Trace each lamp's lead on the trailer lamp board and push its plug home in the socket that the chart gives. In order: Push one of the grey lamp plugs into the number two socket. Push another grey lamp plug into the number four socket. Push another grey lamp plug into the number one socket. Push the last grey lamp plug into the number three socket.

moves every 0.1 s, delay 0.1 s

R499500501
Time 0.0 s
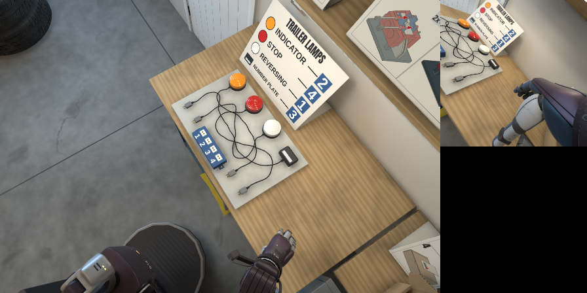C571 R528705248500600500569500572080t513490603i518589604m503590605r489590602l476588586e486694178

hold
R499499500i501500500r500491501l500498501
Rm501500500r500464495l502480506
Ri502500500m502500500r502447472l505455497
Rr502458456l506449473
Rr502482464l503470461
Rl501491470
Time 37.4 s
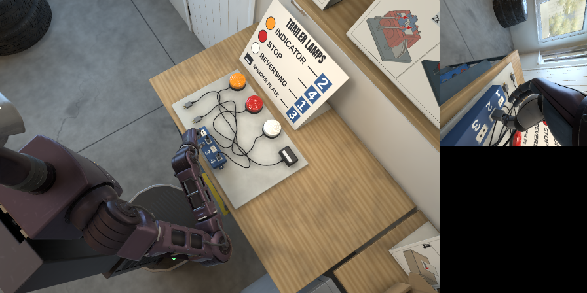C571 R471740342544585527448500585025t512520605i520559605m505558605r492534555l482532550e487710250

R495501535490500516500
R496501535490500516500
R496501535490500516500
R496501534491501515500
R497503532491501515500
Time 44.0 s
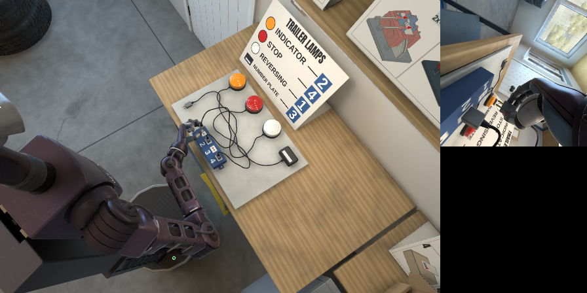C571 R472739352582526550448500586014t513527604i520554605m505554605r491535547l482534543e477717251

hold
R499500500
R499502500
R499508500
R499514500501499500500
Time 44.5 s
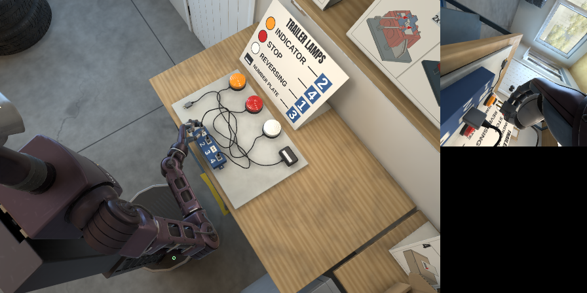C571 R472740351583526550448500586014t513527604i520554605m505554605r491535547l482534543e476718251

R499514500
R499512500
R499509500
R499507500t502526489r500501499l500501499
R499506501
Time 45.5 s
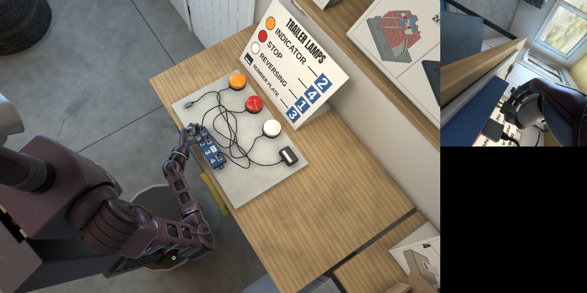C571 R471747351582525551447499585014t512527604i520554605m504554605r491536547l482535542e474719250

hold
R500503500501501501500
R500506500503500503500
R500508500506500504500
R500509499507500505500
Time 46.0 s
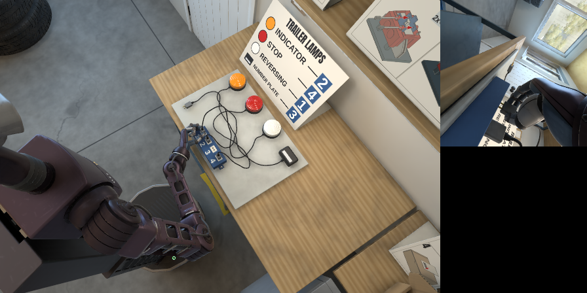C571 R471748351581525552448493585014t510527604i520553605m504554605r491536547l482535542e472720249

R501509499508500505500
R501509499507500505500t507527488m500485493
R501509500502500503500
R501509501498500500500
R501509501494500498500t510526489
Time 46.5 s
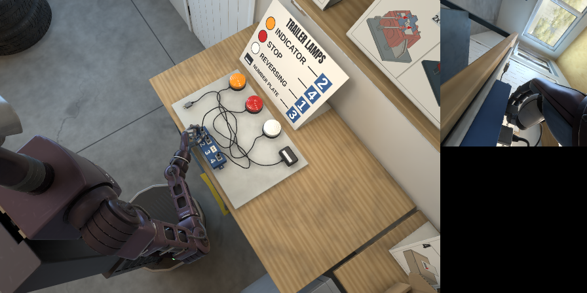C571 R471750351580524555448483584014t507528603i519553605m504555605r491536547l482535542e470721248

R500507502492500496500
hold
Rt511526489i498486495
hold
hold
R500504501497500500500t509523491i499488496m500487494
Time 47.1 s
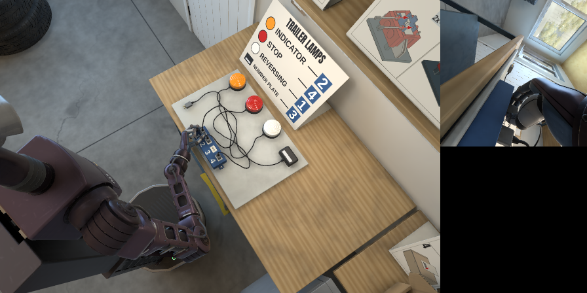C571 R471751351581525553448490585014t508527604i519553605m504555605r491536547l482535542e470721249

R500503501496500499500t504510497i500495498m500494498
R500502501496500498500t500499500i500501500m500501500
R500500501496500498500t500497500i500503500m500503500
R500499502496500498500t500496500i500504500m500504500
R498498501496500499500
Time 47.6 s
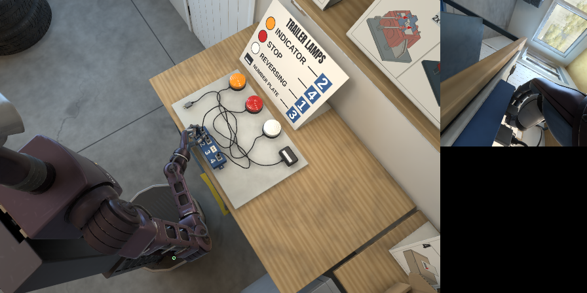C571 R472751351582526551448497585020t508524604i519557605m504558605r491536547l482535542e472720249

R491494496496500502500t501496500i500501500m501500500r500499501l500499501
R485490492495500507500t503497500l501498502
R482488494493501511500i501500500m501499500r500499505l500499503
R482487499491501513500t503499500r500499504l500499503
R485486506490500515500l500499505
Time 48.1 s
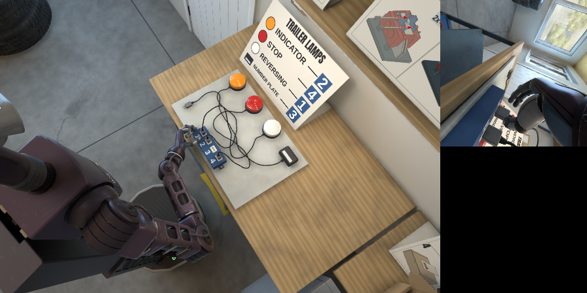C571 R465746349578542547449499586025t511520604i520558605m505558605r492534551l482534545e473720250

R488486511490500515500r500500504
R490486514490500516500l501500503e513494526
R491487514490500516500e512493527
R491488514490500516500r500500502e510493527
R491489516490500515500
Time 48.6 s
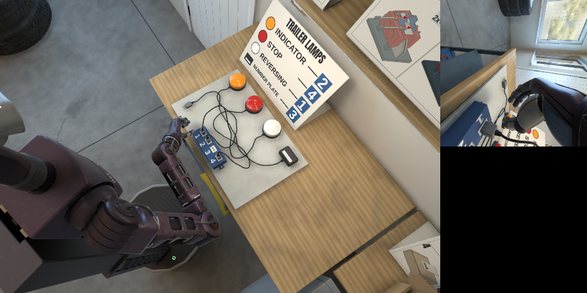C571 R459740355561569538449499586025t512520604i520558605m505558605r492534555l482533550e478717262

R493494520490500515500
R496497525490500516500
R498500528490500516500
R499501530491500516500
R499502529491500516500
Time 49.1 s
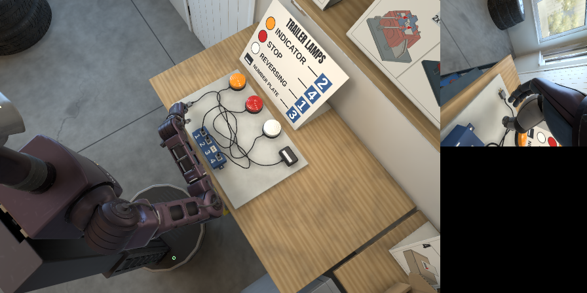C571 R457740367539589524449499586025t512520604i520558605m505558605r492534556l482533550e480712278

R499501529490500516500
R499501529490500515500
R499501529490500515500
R500503527491500516500
R502506524491500516500
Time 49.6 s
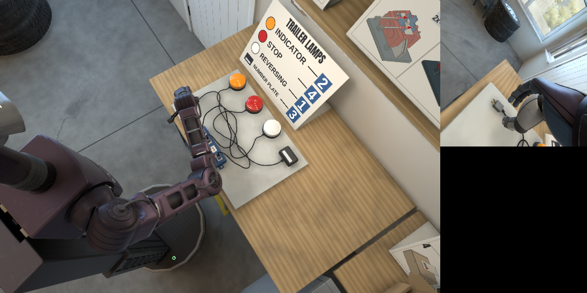C571 R457741381512599507449500586025t512520604i520558605m505558605r492534556l482533550e479705295

R504511519491500515500
R507514515491501515500
R507515511491501514500
R506514510492500513500
R505512508493500510500
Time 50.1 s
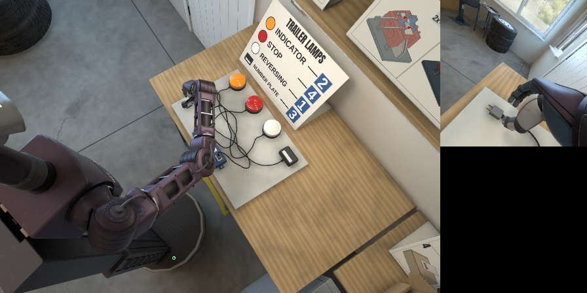C571 R459748389485599491449500586025t512520604i520558605m505558605r492534556l482533550e473698308

R504509506495500508500
R502505502
R500502500499501501500
hold
hold
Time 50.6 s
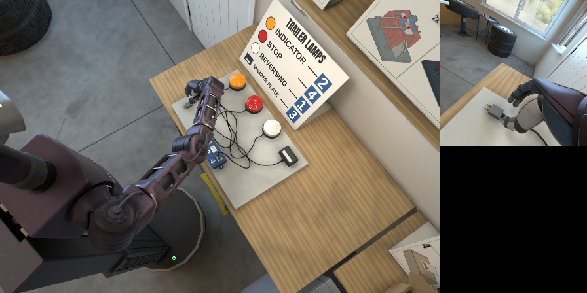C571 R460750390477596487450500586025t512520604i520558605m505558605r492534556l482533550e469694314

hold
R493509497t500497500i500503500m500504500e502503497
R488518494e501506495
R489519493e499506496
R493514496e497503499
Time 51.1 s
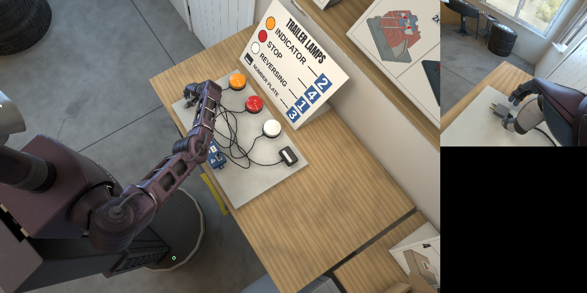C571 R457756389478597487450500586031t512517604i520561605m505562605r492534556l482533550e469695313

R497508498e498500501
R498503499
hold
hold
Rt501504500i500496500m500495500
hold
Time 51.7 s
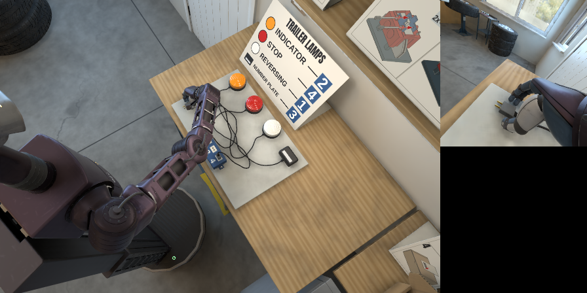C571 R457758388478597487450500586030t512518604i520560605m505561605r492534556l482533550e469695313

Ri500496500m500495500
Rt500503500i500496500m500495500
Ri500496500m500495500
Rt500503500i500496500m500495500
Ri500496500m500495500
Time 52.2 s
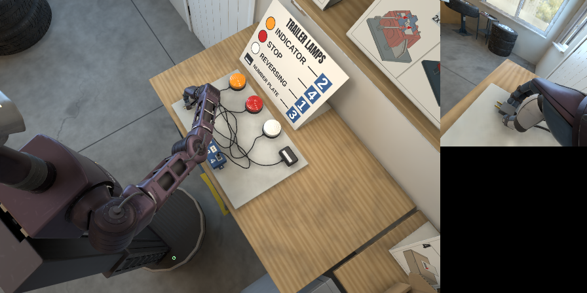C571 R457758388477597487450500586018t513522604i520553605m505553605r492534556l482533550e469695313

Rt500498501i500496501m500500499
Rt500504500i499499500m500497499
Rt501516496i499495498m500493497r500500498l500500499
Rt503527490i498490496m499488495l500500498
Rt503529488i498487495m499486493r500500497
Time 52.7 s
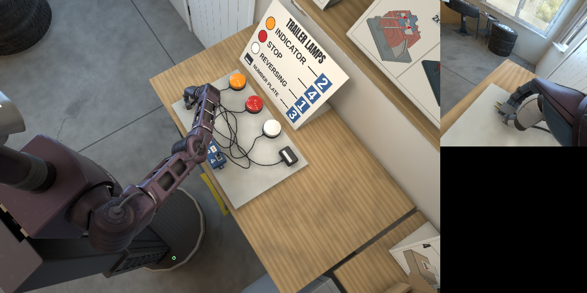C571 R457758388478597487450500586015t513524604i520552605m505551605r492534554l482533549e469695313

Rt503528488i498485494m499484493l501500498
Rr500500498l501500498
R499495500501500498500r500500498
R497487499504500494500r500500498l500500498
R497480496506500490500e526505478
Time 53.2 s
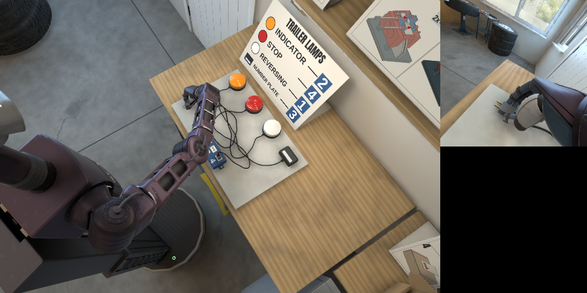C571 R457756388481598489450500586014t513524604i521551605m506551606r492534551l483533546e472697311

R496476491508499488500m498484492r500500498l500500498e530502475
R496477485509499486500
R496481478509500485500
R496484474509500485500r500501498l500501499
R497485472510499485500
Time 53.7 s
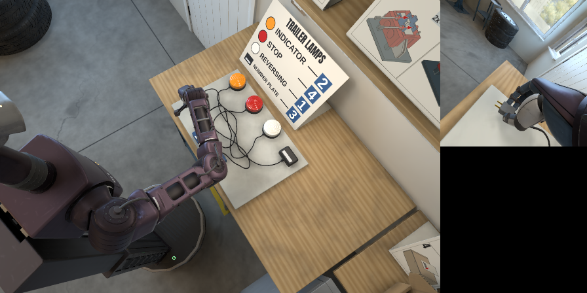C571 R456746380507600504450500586014t513524604i520551605m504551606r492534549l482533544e486698296

R497486472510499485500
R497486473509500485500
R500488473509500485500
R503490472509500484500
R508493470510500484500
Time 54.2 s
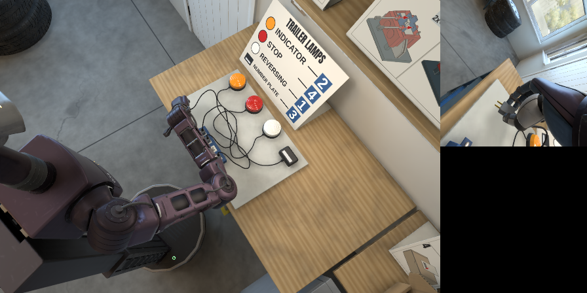C571 R457739366534592521449499586014t513524604i520551605m504551606r492535548l482534543e491701282

R512496469510499484500
R514497468509499484500
R515497469509500484500
R515498469509500484500t502528488r499501499l500501499
R514499469509500484500
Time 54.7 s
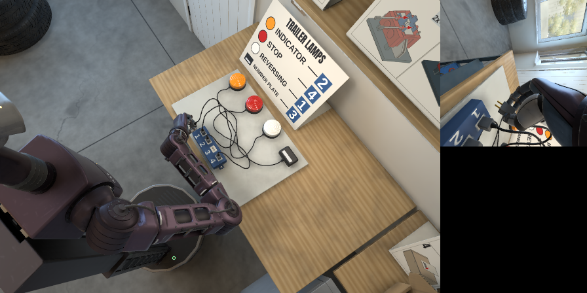C571 R465737350557574535448499586014t513524604i520551605m504550606r492535547l482534543e494703263

R515498469510500484500e503498461
R516498469510500484500e502495461
R516501474510500484500
R517505482510500484500
R517507490509500484500
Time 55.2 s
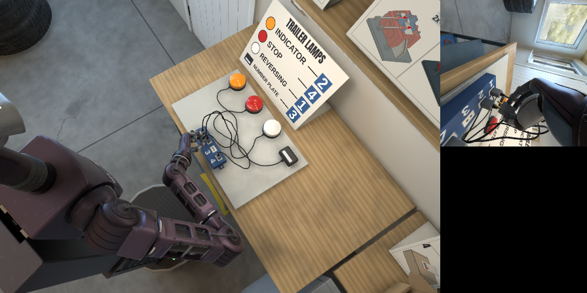C571 R474736336575548546448499585014t513524604i520551605m504551606r491535547l482535542e494702244

R517508495508500485500
R515508498507500488500
R512507498506500490500
R507505499504500493500
Rt501528488r500501500
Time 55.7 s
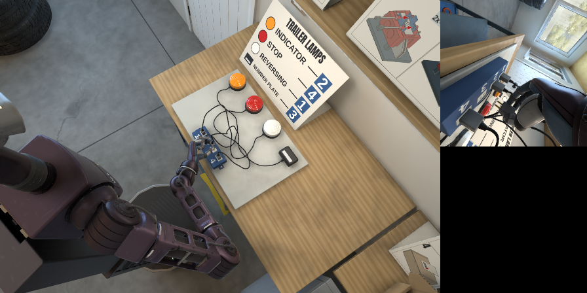C571 R482739334582527550448500585014t513524604i520551605m504551606r491535547l482535542e491703239

R500500501
hold
hold
R498507500501500500500
R498514500
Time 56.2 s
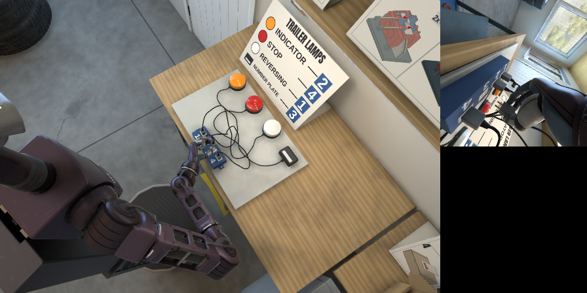C571 R482740334582526551448500585014t512524604i520551605m504551606r491536547l482535542e491704239

R498516501501500501500
R498512501
R498509501
R499507500
R500506500
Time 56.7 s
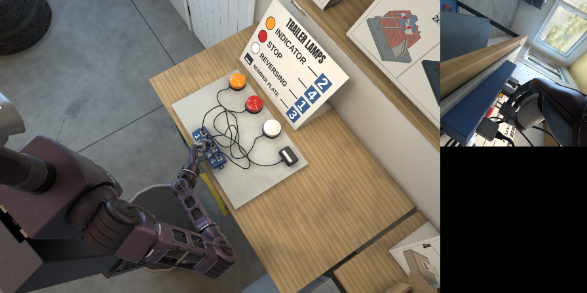C571 R481746335582526551448499585014t512524604i520551605m504551606r491536547l482535542e488706240

R500505500
R499503501
hold
Rm501484491
hold
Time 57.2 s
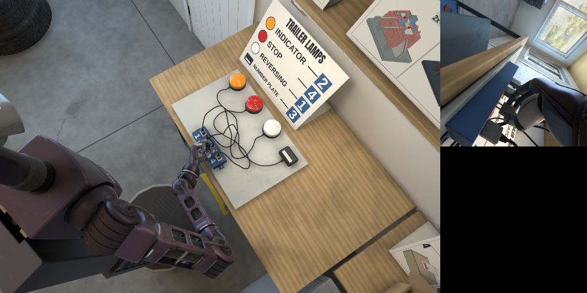C571 R481747335582526551448498585014t511524604i520551605m505551606r491536547l482535542e488707240

hold
R500504499501500501500m496486493
R501507498504500503500
R501508498506500504500
R501509499507500505500t505528488m499483491e497502500
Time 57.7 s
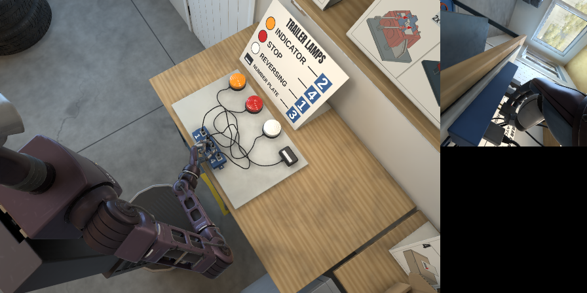C571 R481748334581525553448492585014t510525604i520551605m505552605r491536547l482535542e487707239

R501509499508500506500e497502501
R501510498507500506500
R501510498
R501510499498500500500t510527489
R501509500493500497500
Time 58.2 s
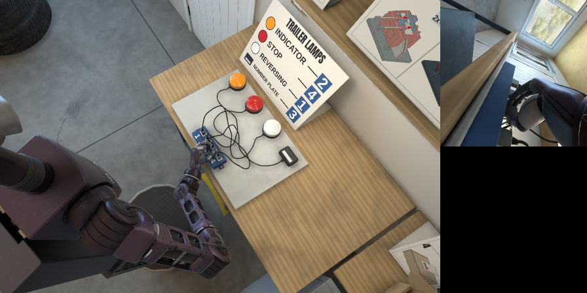C571 R481750334580524555448481583013t506526603i520550605m507553606r491536547l482535542e486708239

R501508501491500496500t509527489i497487495m498483493
R501506500493500497500
hold
hold
R501504500497500500500t506521492i499489496m497488494
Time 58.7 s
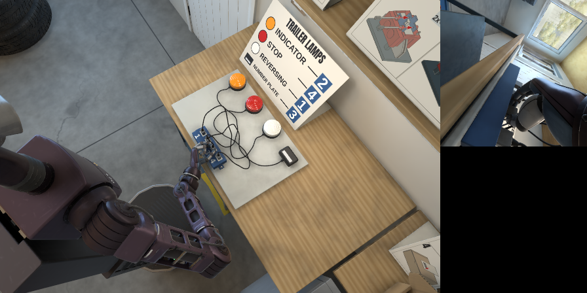C571 R481751334581525553448489584013t507525603i518551605m508552606r491536547l482535542e486708240

R500502501496500499500t502507498i500496499m499496498
R500501501496501498500t500499500i500501500m501501500
R500500501496501498500t500497500i500503500m501503500
R500499501496500498500t500496500i500505500m501505500
R499498501496500497500t503496501i500506500m500507500r500499504l500499503
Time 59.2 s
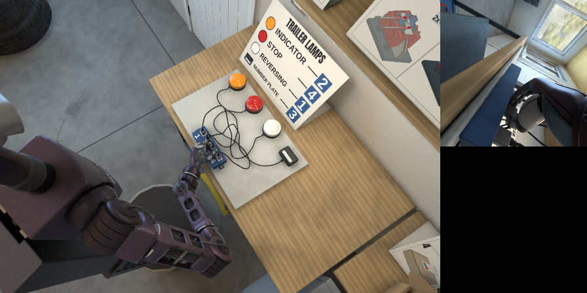C571 R481750334582526552448495585019t507522603i519555605m507554606r491536547l482535542e487708240

R491495496497500498500t504498501i501505500m499507500r500499503
R482490491t504500501i501502500m498507500r500498505l500498505
R476485486t503501500m498502500r500500503l500499502
R474480483m499498500r500501503l500500501
R475477482499500499500i500499500r500500502l501500501
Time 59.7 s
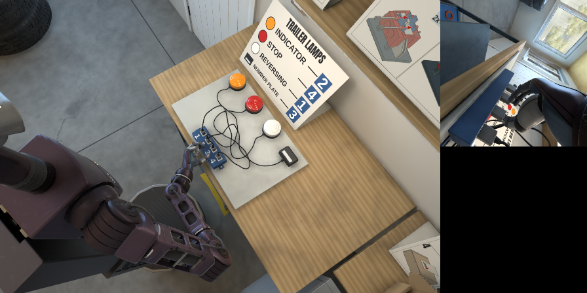C571 R473744329582526551448498585026t512521604i520559605m505560606r491535553l481533547e485708236

R477476483t501500500e499498491
R481480487
R485484491r500500501l500500501
R492491495l500500501
R497497499l500500502
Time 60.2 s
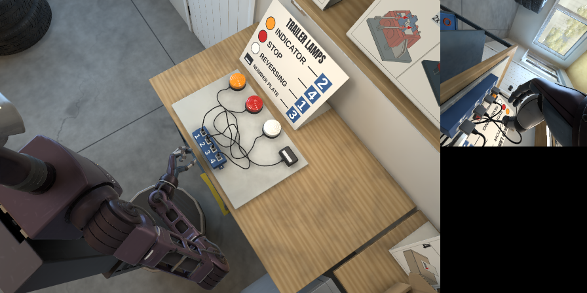C571 R464735322582526551448500585025t512521604i520558605m505558606r491534555l482533549e484707232

Rr500499501
hold
hold
hold
hold
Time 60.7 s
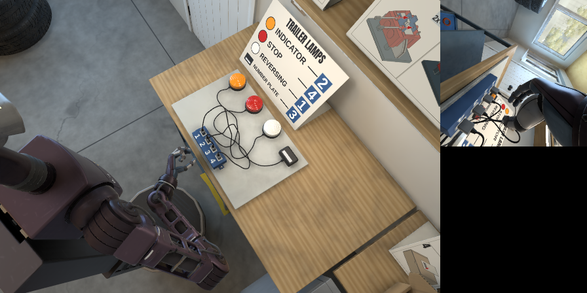C571 R464735322582526551448500585025t512521604i520558605m505558606r491534556l482533550e484707232

hold
hold
hold
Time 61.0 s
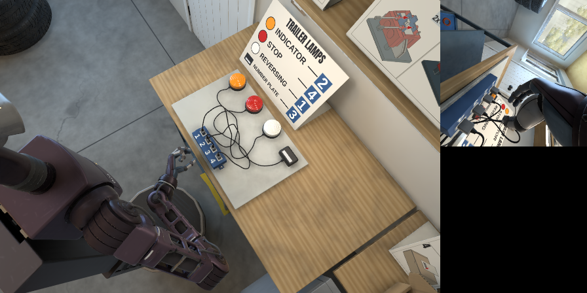C571 R464735322582526551448500585025t512521604i520558605m505558606r491534556l482533550e484707232

hold
hold
R499500501
done
